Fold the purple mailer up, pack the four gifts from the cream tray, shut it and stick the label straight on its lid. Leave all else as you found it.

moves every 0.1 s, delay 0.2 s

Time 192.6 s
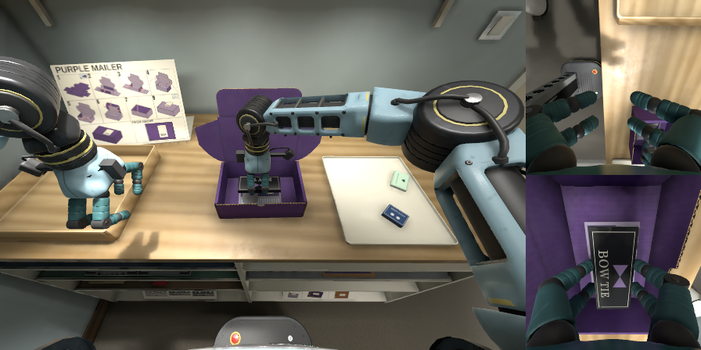C549 R497611339500600500503500400048t519468630i519532631m481532631r481468631e562538303 L433580300500600500500500600036t519526611i519474611m481474611r481526611e376548255 E500549

R501515499t500512498i500480495m500480495r500519496
Rt500504499i500493499m500493499r500507499
Rt500499500i500501500m500501500r500499500
R501501499t500497500i500503500m500503500r500497500
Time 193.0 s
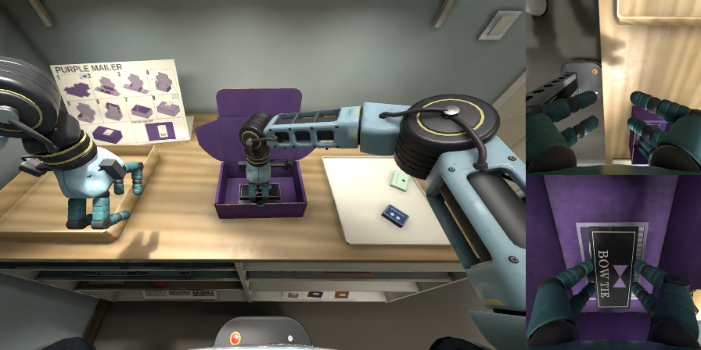C549 R497620339500600500503500400048t519468630i519533631m481532631r481468631e562542304 L433580300500600500500500600036t519526611i519474611m481474611r481526611e376548255 E500549

Rt500496500i500504500m500504500r500495500
Rt500491500i500508500m500508500r500492500
Rt500493500i500506500
Rm500504500r500496500
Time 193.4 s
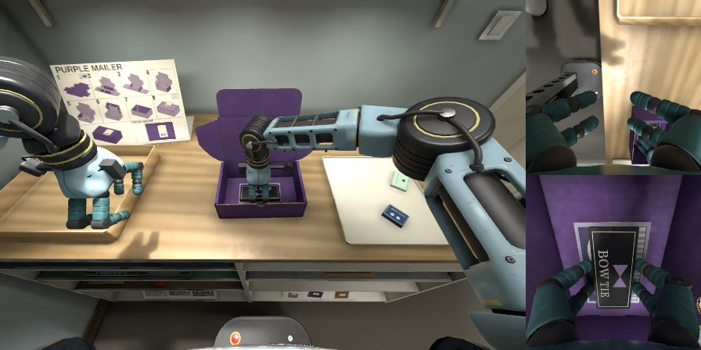C549 R497621339500600500503500400057t519464630i519537631m481536631r481463631e562543304 L433580300500600500500500600036t519526611i519474611m481474611r481526611e376548255 E500549

Rr500499500
Rt500500501
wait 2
R501496499
R500479498
R502460497i500499500r500501500
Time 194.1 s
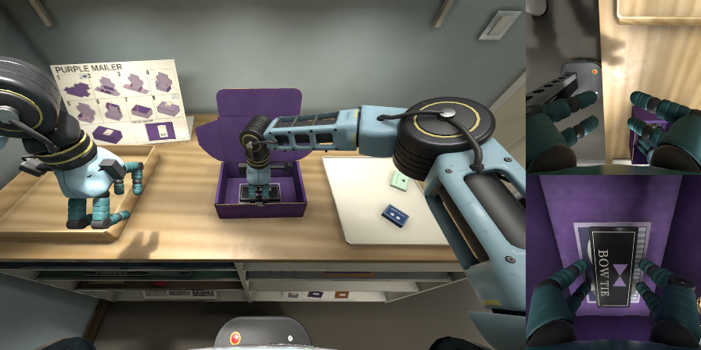C549 R497621339500600500503500400067t519458631i519542631m481541631r481458631e562543304 L433580300500600500500500600036t519526611i519474611m481474611r481526611e376548255 E500549

R509442492500498500500t500504500i500492500m500492500r500508500
R521435486499495500500t500502500i500498500m500498500r500502500
R542447479499490500500t500506499i500490499m500490499r500510499
R561465474499485500500t500500499i500502500m500502500r500498500
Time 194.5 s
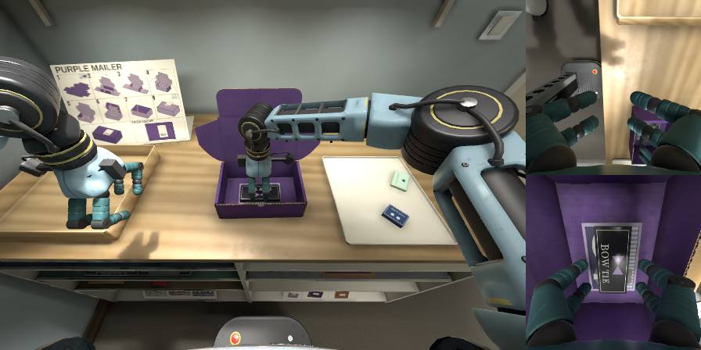C549 R498610338500600501503501400065t519459631i519540631m481540631r481460631e564537302 L433580300500600500500500600036t519526611i519474611m481474611r481526611e376548255 E500549

R577483479499482499500t500499500e570489473
R585492487499481499500
R588498494499481499500
R588500499499480499500
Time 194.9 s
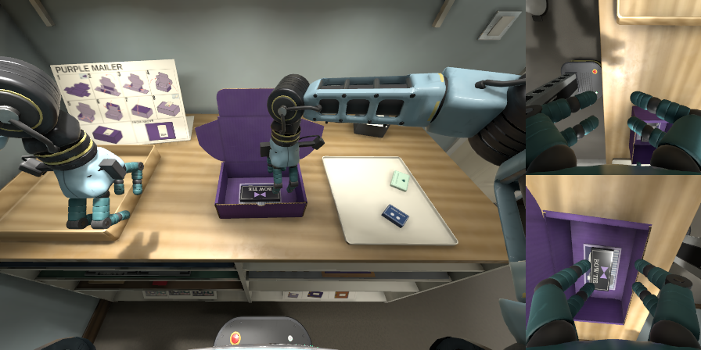C549 R515596332499600501518501402059t519461631i519537631m481537631r481463631e583530296 L433580300500600500500500600036t519526611i519474611m481474611r481526611e376548255 E500549

R588500505499480499500
R588501511499480499500
R587501518499481499500
R586501523500481499500e524512475
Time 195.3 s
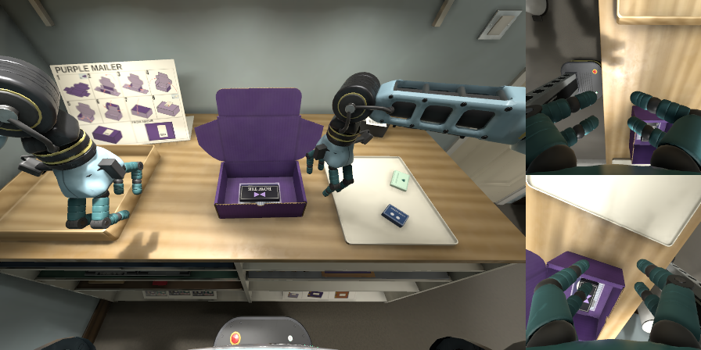C549 R547595332499600501543501410063t519460631i519539631m481539631r481461631e608535281 L433580300500600500500500600036t519526611i519474611m481474611r481526611e376548255 E500549

R585502526500481498500e516509482
R585503526500481498500e511508487
R585505526500481498500e506508494
R585506526501481499500e502507500
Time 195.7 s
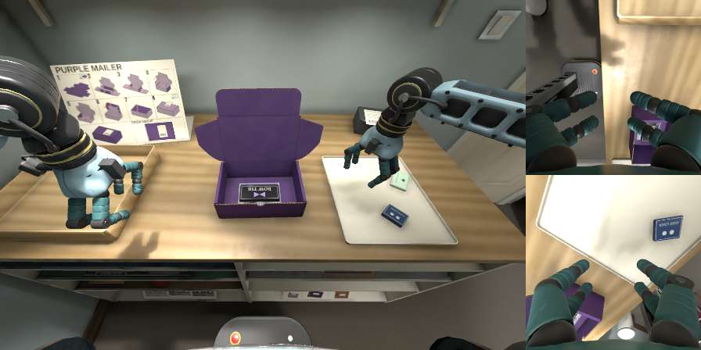C549 R572596339498600500560501420063t519460631i519539631m481539631r481461631e614538274 L433580301500600500500500600036t519526611i519474611m481474611r481526611e375548255 E500549

R585509526501481499500
R580514524501481499500
R558527517501486498500
R534537509
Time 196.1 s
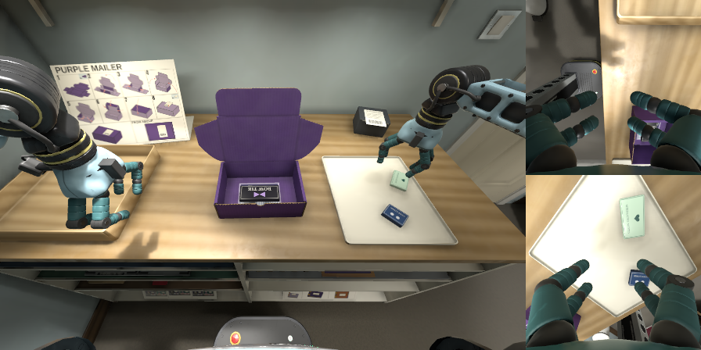C549 R601597349498600499576501435063t519460631i519539631m481539631r481461631e615540273 L433580300500600500500500600036t519526611i519474611m481474611r481526611e375548255 E500549

R514531503
R505518500
hold
hold
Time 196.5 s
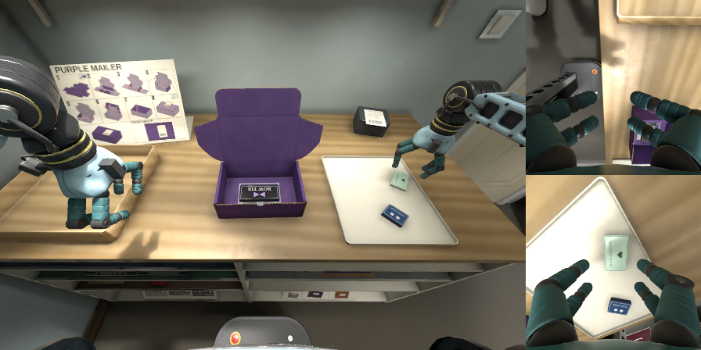C549 R615607353499600499583500445063t519460631i519539631m481539631r481461631e613545277 L433580300500600500500500600036t519526611i519474611m481474611r481526611e375548255 E500549

hold
hold
R500512500
R500524500
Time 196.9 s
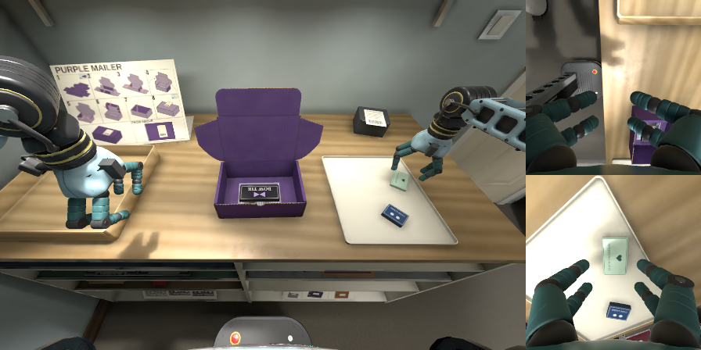C549 R616609353500600500583500445063t519460631i519539631m481539631r481461631e614545277 L433580300500600500500500600036t519526611i519474611m481474611r481526611e375548255 E500549

R500529500
R499528499
R499524499
R500521499t500506500i500494500m500494500r500506500
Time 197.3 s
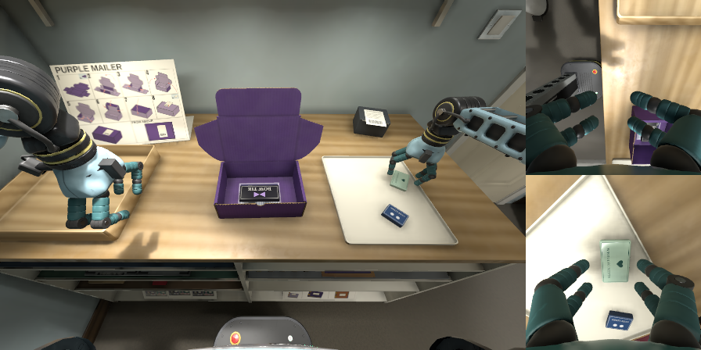C549 R616616354500600500583500445063t519460631i519539631m481539631r481461631e613547278 L433580300500600500500500600036t519526611i519474611m481474611r481526611e375548255 E500549

R500514498t500512500i500488500m500488500r500512500
R501507498t500512500i500488500m500488500r500512500
Rt500505499i500492499m500492499r500508499
Rt500509497i500484496m500485496r500516496
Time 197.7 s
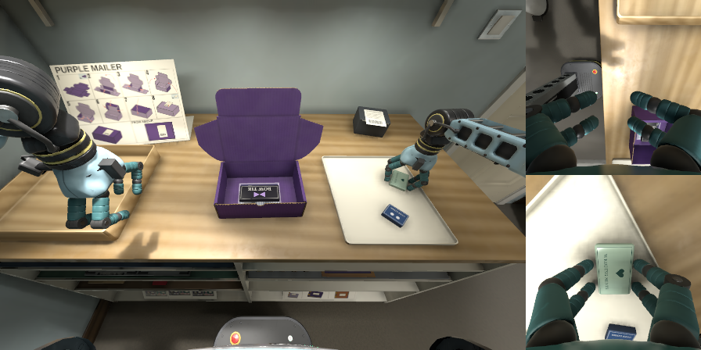C549 R616623354500600500583500445047t519469631i519532631m481532631r481468631e613550279 L433580300500600500500500600036t519526611i519474611m481474611r481526611e375548255 E500549

Rt500516495i500475492m500475492r500525492
Rt500517496i500474492m500474492r500526492
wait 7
R499499499
hold
hold
hold
R500486499
R500472499
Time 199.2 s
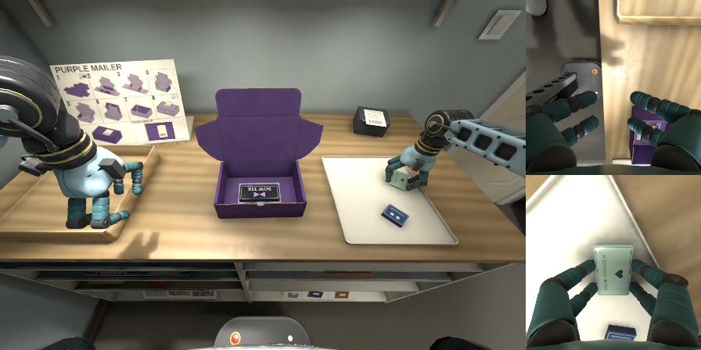C549 R616623353500600500583500445044t519470630i519530631m481530631r481470631e613550279 L433580300500600500500500600036t519526611i519474611m481474611r481526611e375548255 E500549

R500455499
R496445498
R483443494500504500500e502478494
R467447488499508500500
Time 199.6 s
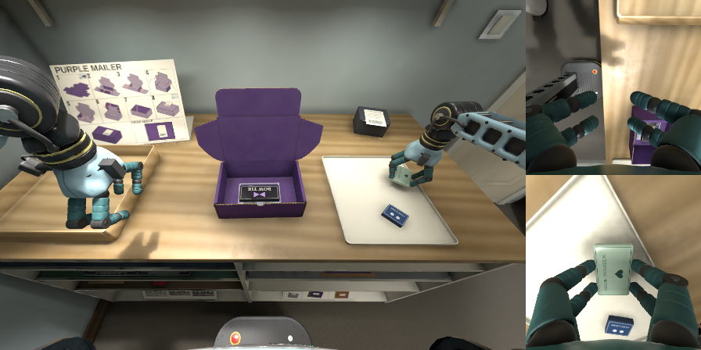C549 R616616353500600500583500445044t519470630i519530631m481530631r481470631e613548277 L433580300500600500500500600036t519526611i519474611m481474611r481526611e375548255 E500549

R449463482499513500500
R436478477499516501500
R428489474499517501500
R425494473499518501500
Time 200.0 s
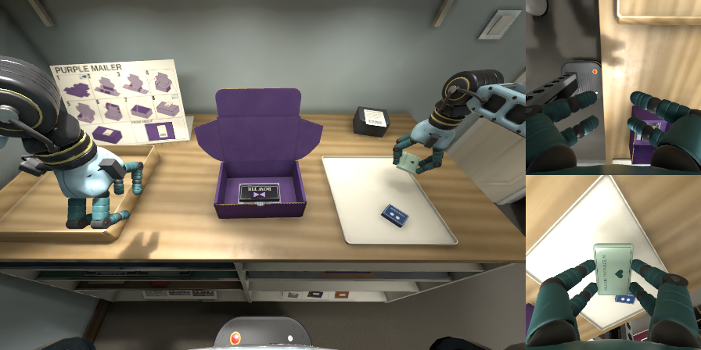C549 R607599351500600501579500438044t519470630i519530631m481530631r481470631e615541274 L433580300500600500500500600036t519526611i519474611m481474611r481526611e375548255 E500549

R424496473499518501500e494492506
R424498473499519501500e490488510
R424499472499519501500
R424499473499519501500
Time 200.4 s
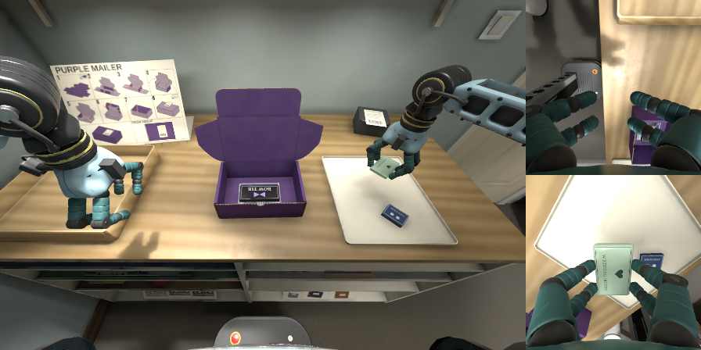C549 R583596343501600501565500424044t519470630i519530631m481530631r481470631e615539273 L433580300500600500500500600036t519526611i519474611m481474611r481526611e375548256 E500549

R423499475499519501500
R422500479500519501500
R421500485500519501500e459486534
R420500490500519501500e450486536
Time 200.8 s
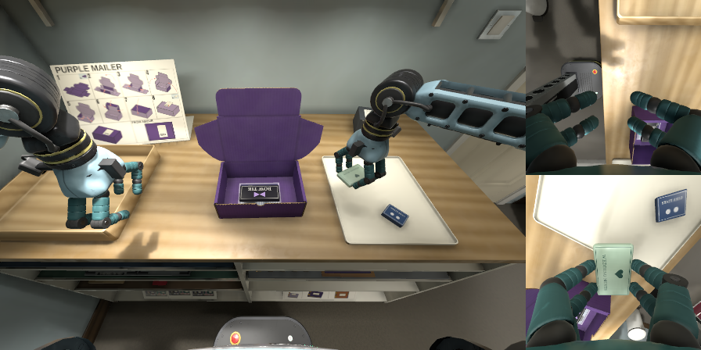C549 R557595334501600500546500411044t519470630i519530631m481530631r481470631e610535279 L433580300500600500500500600036t519526611i519474611m481474611r481526611e376548256 E500549

R419500495499519502500e444488535
R420501498499518502500
R422504506500517502500
R425507513500515501500
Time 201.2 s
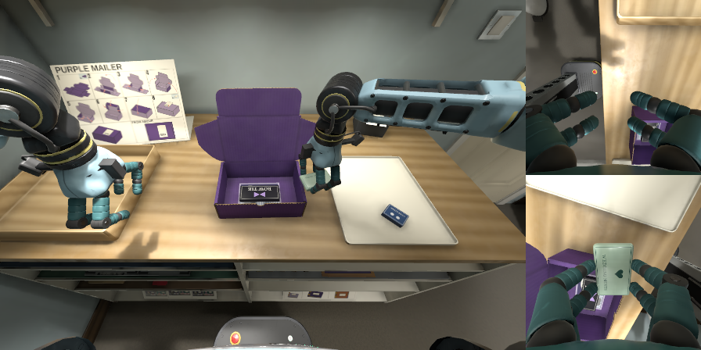C549 R531595331501600500525500403044t519470630i519530631m481530631r481470631e595530290 L433580300500600500500500600036t519526611i519474611m481474611r481526611e376548256 E500549

R435510520501512501500
R448511522501508501500
R468508516
R484504508501502502500
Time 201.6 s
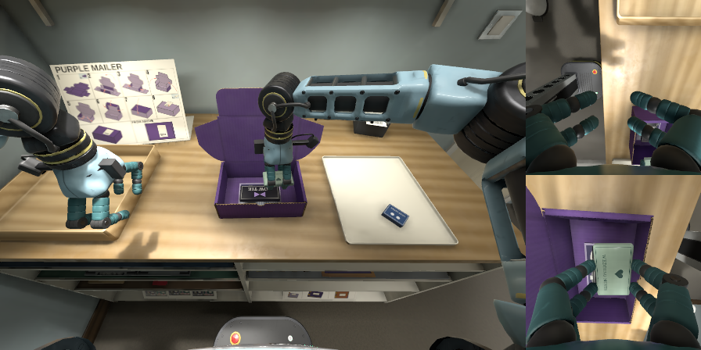C549 R504598336501600499506499400044t519470630i519530631m481530631r481470631e568532301 L433580300500600500500500600036t519526611i519474611m481474611r481526611e376548255 E500549

R495501502
hold
hold
hold
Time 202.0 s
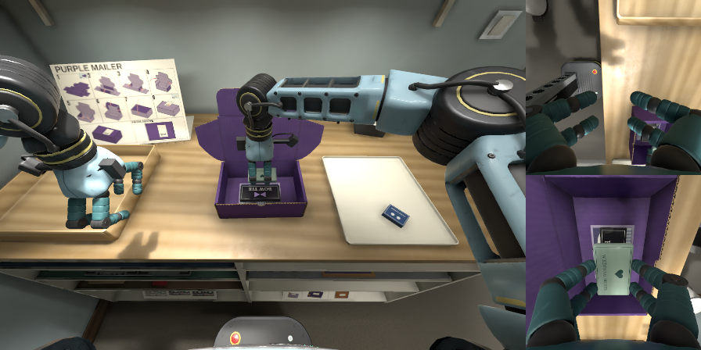C549 R498599339500600500504500400044t519470630i519530631m481530631r481470631e564533301 L433580300500600500500500600036t519526611i519474611m481474611r481526611e376548255 E500549

R501518499
R502535499
R502542499
R502537499
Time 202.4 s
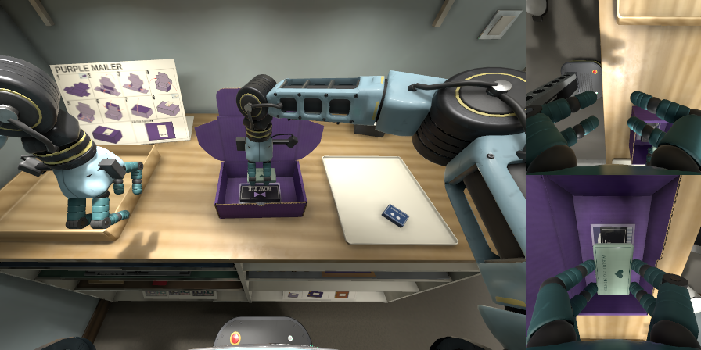C549 R498601339500600500504500400044t519470630i519530631m481530631r481470631e564534302 L433580300500600500500500600036t519526611i519474611m481474611r481526611e376548255 E500549

R501528499501500500500
R501521498t500512498i500480495m500481495r500520495
R501513498t500504500i500493499m500493499r500507499
R501506499500500500500t500499500i500501500m500501500r500499500
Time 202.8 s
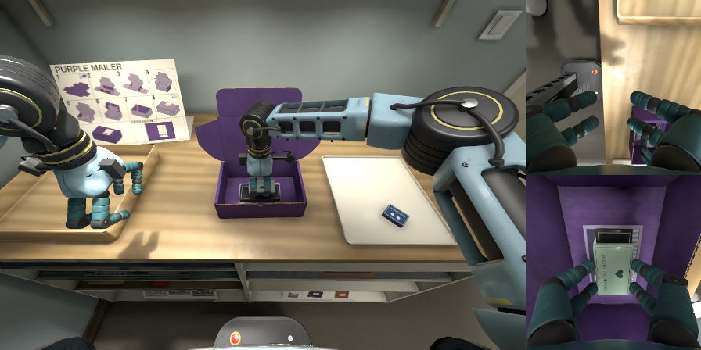C549 R498614339500600500504500400044t519470630i519530631m481530631r481470631e563540303 L433580300500600500500500600036t519526611i519474611m481474611r481526611e376548255 E500549

Rt500497500i500503500m500503500r500497500
Rt500495500i500505500m500505500r500495500
Rt500492500i500508500m500508500r500492500
Rt500494500i500506500m500506500r500494500
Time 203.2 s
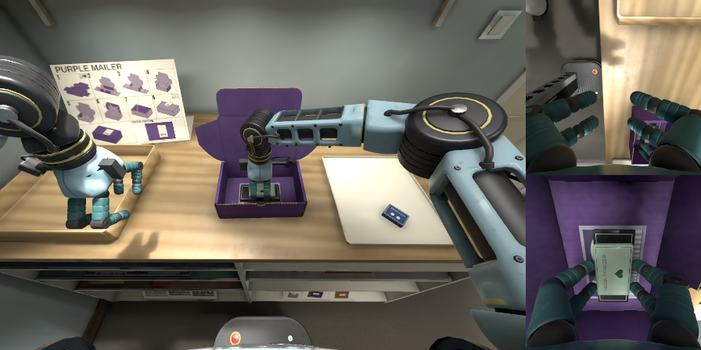C549 R498617339500600500504500400049t519468631i519532631m481532631r481468631e563541303 L433580300500600500500500600036t519526611i519474611m481474611r481526611e376548255 E500549

Rt500497500
Ri500501500r500499500
hold
R501496499
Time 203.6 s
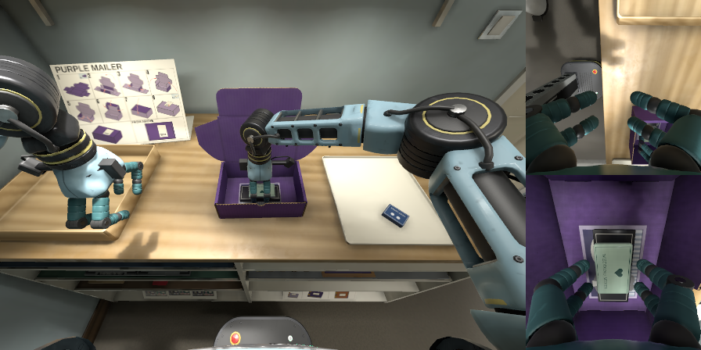C549 R498617339500600500504500400062t519461631i519539631m481539631r481461631e563541303 L433580300500600500500500600036t519526611i519474611m481474611r481526611e376548255 E500549

R501481499
R502464497t500494500i500506500m500506500r500494500
R511450491500497500500e515472492
R524446483500494500500
R544456476500490500500
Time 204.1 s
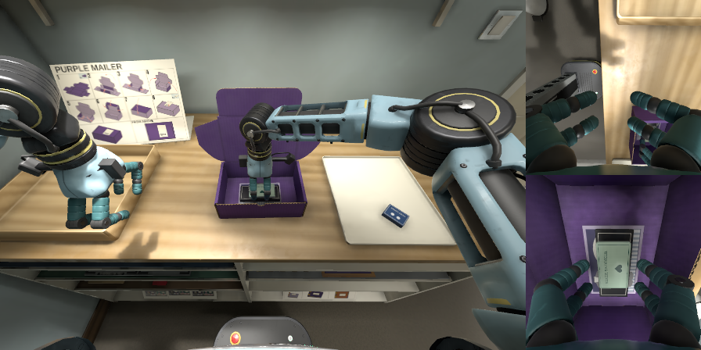C549 R498612339500600500504500400064t519460631i519540631m481540631r481460631e564539303 L433580300500600500500500600036t519526611i519474611m481474611r481526611e376548255 E500549

R561471474500487500500
R573486480499485500500
R579495488499484499500
R582499494499484499500
